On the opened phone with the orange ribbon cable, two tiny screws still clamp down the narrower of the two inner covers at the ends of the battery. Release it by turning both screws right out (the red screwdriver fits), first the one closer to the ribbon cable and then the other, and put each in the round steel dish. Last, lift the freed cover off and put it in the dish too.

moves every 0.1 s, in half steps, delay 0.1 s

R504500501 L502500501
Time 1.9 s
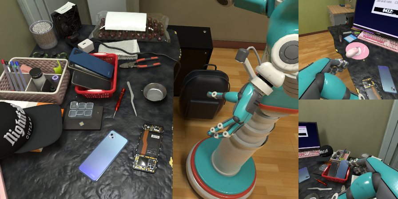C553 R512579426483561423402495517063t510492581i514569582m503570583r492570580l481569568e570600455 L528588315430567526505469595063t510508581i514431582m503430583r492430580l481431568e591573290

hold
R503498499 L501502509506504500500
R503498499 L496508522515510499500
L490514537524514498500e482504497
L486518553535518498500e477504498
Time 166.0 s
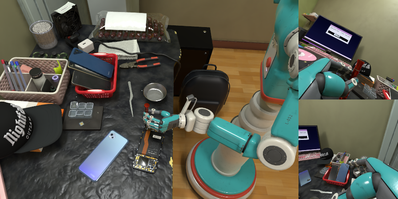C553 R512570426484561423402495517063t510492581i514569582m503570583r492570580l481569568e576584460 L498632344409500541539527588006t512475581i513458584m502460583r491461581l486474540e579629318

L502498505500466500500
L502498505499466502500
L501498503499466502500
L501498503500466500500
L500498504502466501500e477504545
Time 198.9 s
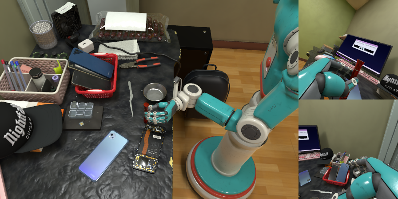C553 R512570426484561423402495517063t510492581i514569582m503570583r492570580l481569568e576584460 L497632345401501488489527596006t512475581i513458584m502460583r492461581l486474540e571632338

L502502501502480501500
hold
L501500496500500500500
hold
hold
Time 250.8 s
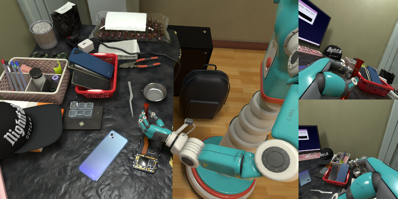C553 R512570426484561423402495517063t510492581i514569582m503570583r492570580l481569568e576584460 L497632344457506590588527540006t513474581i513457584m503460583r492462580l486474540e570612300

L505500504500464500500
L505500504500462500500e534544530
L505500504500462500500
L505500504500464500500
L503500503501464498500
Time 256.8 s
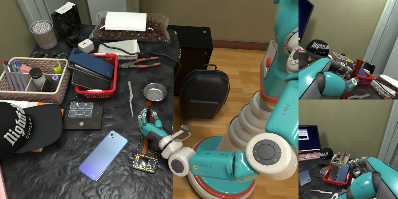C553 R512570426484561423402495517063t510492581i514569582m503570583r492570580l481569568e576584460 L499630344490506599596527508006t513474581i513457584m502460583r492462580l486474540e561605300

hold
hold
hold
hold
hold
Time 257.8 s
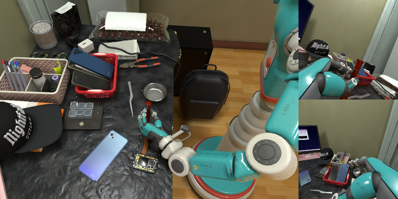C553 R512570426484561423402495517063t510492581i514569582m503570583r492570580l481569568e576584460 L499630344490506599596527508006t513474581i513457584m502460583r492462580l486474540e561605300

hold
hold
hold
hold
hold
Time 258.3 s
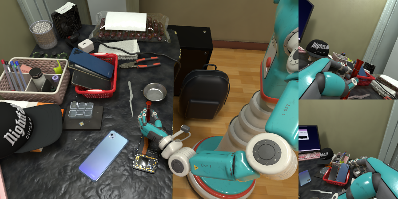C553 R512570426484561423402495517063t510492581i514569582m503570583r492570580l481569568e576584460 L499630344490506599596527508006t513474581i513457584m502460583r492462580l486474540e561605300

hold
hold
hold
hold
hold
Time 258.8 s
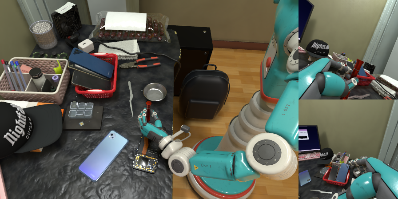C553 R512570426484561423402495517063t510492581i514569582m503570583r492570580l481569568e576584460 L499630344490506599596527508006t513474581i513457584m502460583r492462580l486474540e561605300

hold
hold
hold
hold
hold
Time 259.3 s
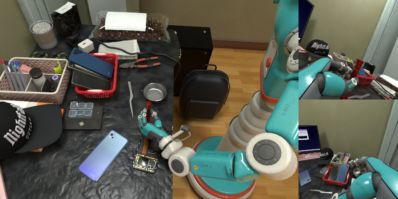C553 R512570426484561423402495517063t510492581i514569582m503570583r492570580l481569568e576584460 L499630344490506599596527508006t513474581i513457584m502460583r492462580l486474540e561605300

hold
hold
hold
hold
L506492507
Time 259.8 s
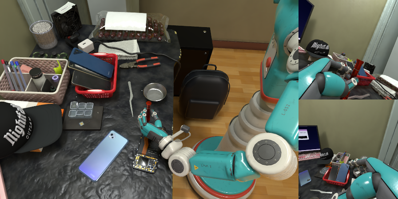C553 R512570426484561423402495517063t510492581i514569582m503570583r492570580l481569568e576584460 L499630344490506599596527508006t513474581i513457584m502460583r492462580l486474540e561605300

L508484514
L508476524502498501500
L511470538502496501500
L515470551500488500500
L518478558499478502500
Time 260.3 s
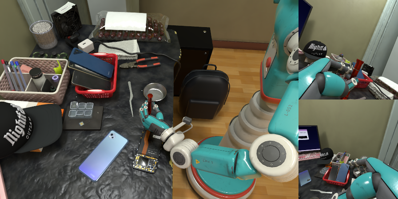C553 R512570426484561423402495517063t510492581i514569582m503570583r492570580l481569568e576584460 L500625350487506599596527511006t513474581i513457584m502460583r492462580l486474540e563604298

L521488568499470502500
L520496570498466499500
L520500559498470499500e565608576
L517498545499474502500e555584581
L514498537499480502500e533552566
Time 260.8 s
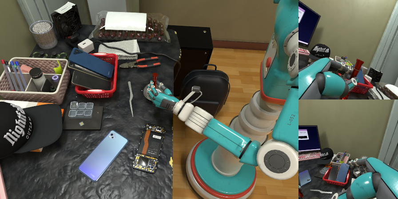C553 R512570426484561423402495517063t510492581i514569582m503570583r492570580l481569568e576584460 L504624367460506591589527537006t513474581i513457584m502460583r492462580l486474540e577625312

L509502527498486499500e511524538
L505504515498492499500e498508516
Le494502504
L502500501499498502500
hold
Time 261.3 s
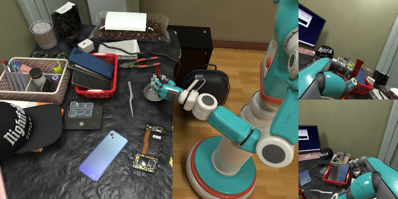C553 R512570426484561423402495517063t510492581i514569582m503570583r492570580l481569568e576584460 L505624372454506588586527543006t513474581i513457584m502460583r492462580l486474540e579628317

hold
hold
hold
hold
hold
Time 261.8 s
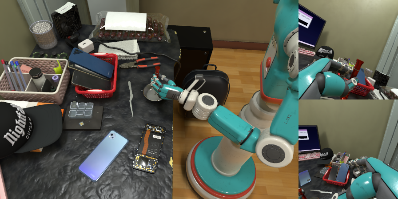C553 R512570426484561423402495517063t510492581i514569582m503570583r492570580l481569568e576584460 L505624372453506588586528543006t513474581i513457584m502460583r492462580l486474540e579629317

hold
hold
hold
hold
hold
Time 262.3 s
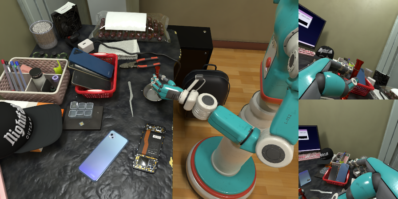C553 R512570426484561423402495517063t510492581i514569582m503570583r492570580l481569568e576584460 L505624372453506588586528543006t513474581i513457584m502460583r492462580l486474540e579629317

hold
hold
hold
hold
hold
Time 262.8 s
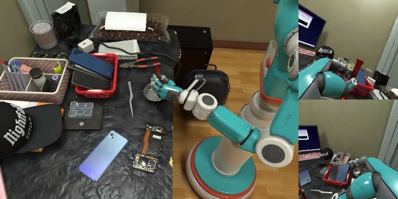C553 R512570426484561423402495517063t510492581i514569582m503570583r492570580l481569568e576584460 L505624372453506588586528543006t513474581i513457584m502460583r492462580l486474540e579629317

hold
hold
hold
hold
hold
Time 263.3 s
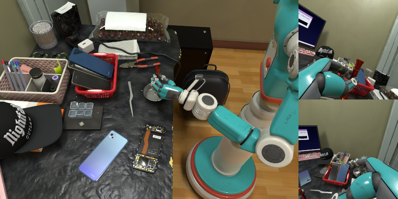C553 R512570426484561423402495517063t510492581i514569582m503570583r492570580l481569568e576584460 L505624372453506588586528543006t513474581i513457584m502460583r492462580l486474540e579629317

hold
hold
hold
hold
hold
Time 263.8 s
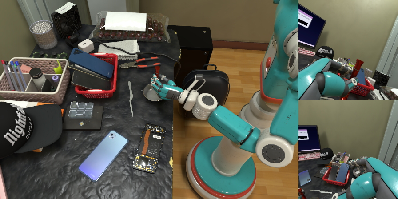C553 R512570426484561423402495517063t510492581i514569582m503570583r492570580l481569568e576584460 L505624372453506588586528543006t513474581i513457584m502460583r492462580l486474540e579629317

hold
hold
hold
hold
hold
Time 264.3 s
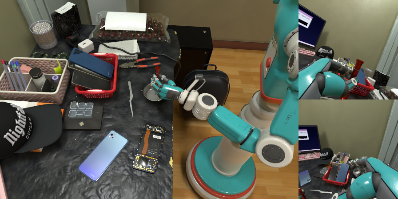C553 R512570426484561423402495517063t510492581i514569582m503570583r492570580l481569568e576584460 L505624372453506588586528543006t513474581i513457584m502460583r492462580l486474540e579629317

hold
hold
hold
hold
hold
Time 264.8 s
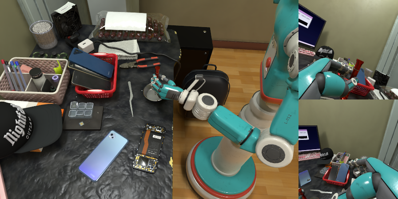C553 R512570426484561423402495517063t510492581i514569582m503570583r492570580l481569568e576584460 L505624372453506588586528543006t513474581i513457584m502460583r492462580l486474540e579629317

hold
hold
hold
hold
hold
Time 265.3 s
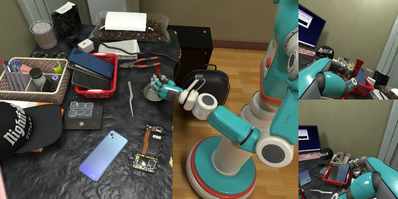C553 R512570426484561423402495517063t510492581i514569582m503570583r492570580l481569568e576584460 L505624372453506588586528543006t513474581i513457584m502460583r492462580l486474540e579629317

hold
hold
hold
hold
hold
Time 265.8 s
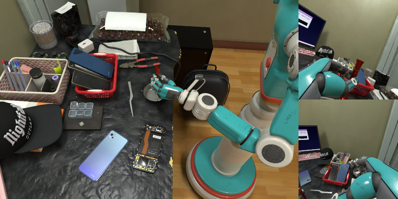C553 R512570426484561423402495517063t510492581i514569582m503570583r492570580l481569568e576584460 L505624372453506588586528543006t513474581i513457584m502460583r492462580l486474540e579629317

hold
hold
hold
hold
hold
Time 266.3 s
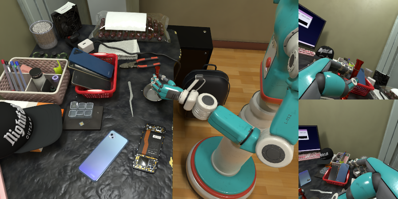C553 R512570426484561423402495517063t510492581i514569582m503570583r492570580l481569568e576584460 L505624372453506588586528543006t513474581i513457584m502460583r492462580l486474540e579629317

hold
hold
hold
hold
hold
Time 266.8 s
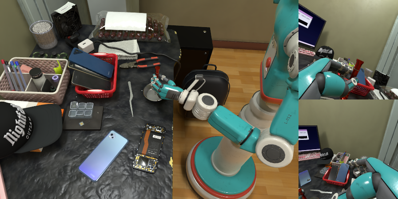C553 R512570426484561423402495517063t510492581i514569582m503570583r492570580l481569568e576584460 L505624372453506588586528543006t513474581i513457584m502460583r492462580l486474540e579629317

hold
hold
hold
hold
hold
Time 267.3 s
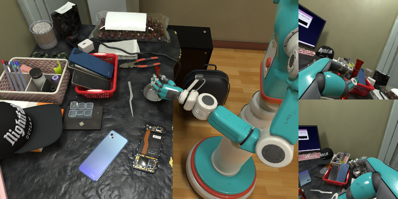C553 R512570426484561423402495517063t510492581i514569582m503570583r492570580l481569568e576584460 L505624372453506588586528543006t513474581i513457584m502460583r492462580l486474540e579629317

hold
hold
hold
hold
hold
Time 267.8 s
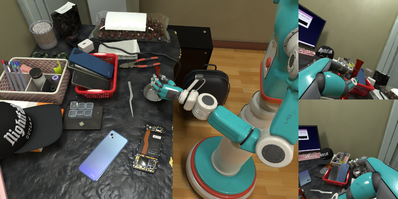C553 R512570426484561423402495517063t510492581i514569582m503570583r492570580l481569568e576584460 L505624372453506588586528543006t513474581i513457584m502460583r492462580l486474540e579629317

hold
hold
hold
hold
L503502497500494500500
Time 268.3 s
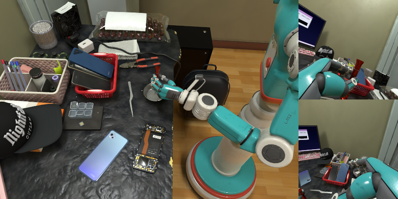C553 R512570426484561423402495517063t510492581i514569582m503570583r492570580l481569568e576584460 L505624372453506588586528543006t513474581i513457584m502460583r492462580l486474540e579629317

L503506497500488500500
L503510497500482500500
L504514495500478500500
L505512493500482500500
L504506491500490500500
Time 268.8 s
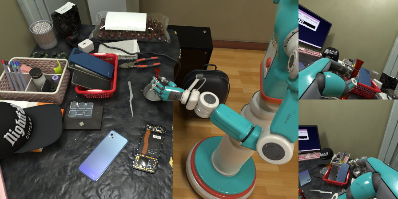C553 R512570426484561423402495517063t510492581i514569582m503570583r492570580l481569568e576584460 L505627370441507580578527556006t513474581i513457584m502460583r492462580l486474540e583631321

L502500488
L502496488500498500500
L502496488
L501496487
L501496487
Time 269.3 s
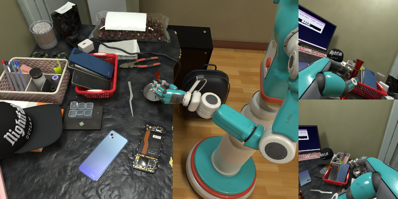C553 R512570426484561423402495517063t510492581i514569582m503570583r492570580l481569568e576584460 L505627368439507579577528558006t513474581i513457584m502460583r492462580l486474540e583630320

L502496488
L506492485
L509488482
L511488483
L509490486
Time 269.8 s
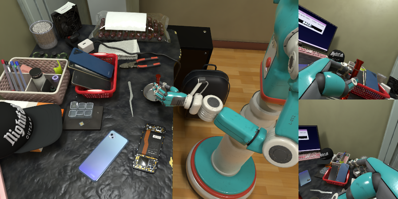C553 R512570426484561423402495517063t510492581i514569582m503570583r492570580l481569568e576584460 L507625364439507579577527557006t513474581i513457584m502460583r492462580l486474540e585629316

L507494492
hold
hold
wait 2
L501500498
L500500496
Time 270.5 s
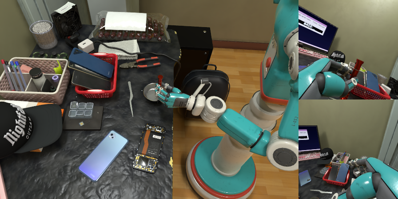C553 R512570426484561423402495517063t510492581i514569582m503570583r492570580l481569568e576584460 L507624363439507579577527557006t513474581i513457584m502460583r492462580l486474540e585628315

L501500496
hold
hold
hold
L504500491500506500500
L506500479500512500500
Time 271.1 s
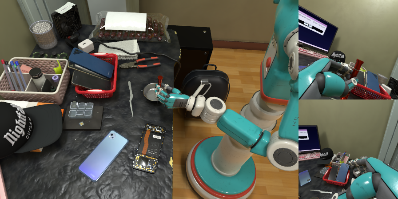C553 R512570426484561423402495517063t510492581i514569582m503570583r492570580l481569568e576584460 L507624362439507579577527557006t513474581i513457584m502460583r492462580l486474540e586628314

L508502467499518502500e507484475
L510506461500524500500e491464450
L511508455500528500500e463428417
L512508445500534500500
L514508441502540501500
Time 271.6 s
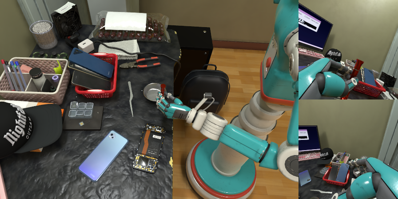C553 R512570426484561423402495517063t510492581i514569582m503570583r492570580l481569568e576584460 L509626353457507590587528540006t513474581i513457584m502460583r492462580l486474540e580612298

L515510444500540500500
L513510454500536500500
L510512468500526500500
L508512479501518498500
L506510489501510498500
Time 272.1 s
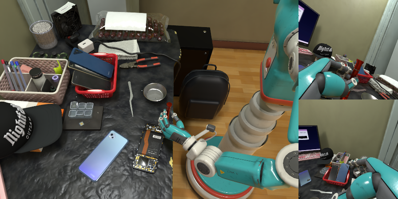C553 R512570426484561423402495517063t510492581i514569582m503570583r492570580l481569568e576584460 L513630340487507599595528511006t513474581i513457584m502460583r492462580l486474540e572601293

L503506497500504500500
hold
L504498501
hold
hold
hold
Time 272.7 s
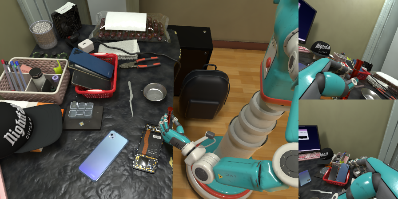C553 R512570426484561423402495517063t510492581i514569582m503570583r492570580l481569568e576584460 L513631340489507599596528509006t513474581i513457584m502460583r492462580l486474540e571601293

hold
hold
L503496503
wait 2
L499500502
L496504500
L496504500
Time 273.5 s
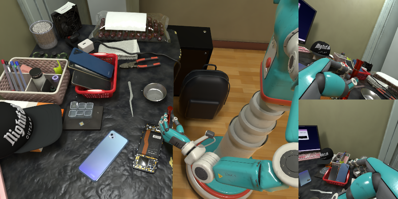C553 R512570426484561423402495517063t510492581i514569582m503570583r492570580l481569568e576584460 L513631340489507599596528509006t513474581i513457584m502460583r492462580l486474540e571602294

L499504502
L502504501
L502504501
L502502501
hold
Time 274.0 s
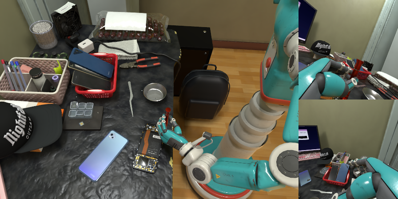C553 R512570426484561423402495517063t510492581i514569582m503570583r492570580l481569568e576584460 L512632340489507599596528509006t513474581i513457584m502460583r492462580l486474540e571604295

L504500501
hold
hold
L503496499
L503492499
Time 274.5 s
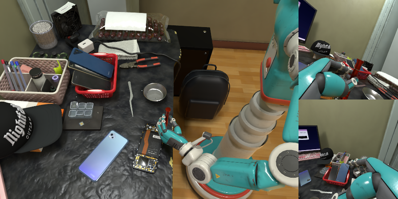C553 R512570426484561423402495517063t510492581i514569582m503570583r492570580l481569568e576584460 L512632340489507599596528509006t513474581i513457584m502460583r492462580l486474540e571603295

hold
L504498500
L504504500
L503506499
hold
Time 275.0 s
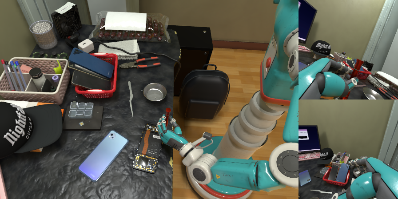C553 R512570426484561423402495517063t510492581i514569582m503570583r492570580l481569568e576584460 L512632340489507599596528509006t513474581i513457584m502460583r492462580l486474540e571604295

hold
L504500501500486500500
L506500502500472500500
L507500503500466500500
L506500502500466500500
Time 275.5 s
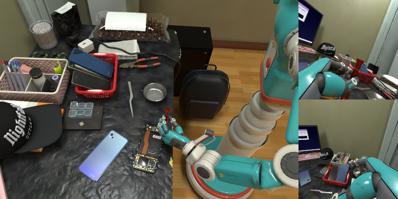C553 R512570426484561423402495517063t510492581i514569582m503570583r492570580l481569568e576584460 L512632340470507595592528527006t513474581i513457584m502460583r492462580l486474540e575604294

L506500502500466500500
L506500502500466500500
L506500502500466500500
L506500502500466500500
L506500502500466500500
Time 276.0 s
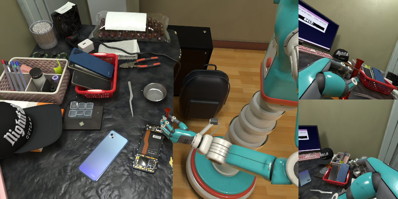C553 R512570426484561423402495517063t510492581i514569582m503570583r492570580l481569568e576584460 L512633340443507582579528554006t513474581i513457584m502460583r492462580l486474540e585612297

L505500504500466500500
L503500503501466498500
L503502503501464498500
L503502503498464499500
L503502503498468499500
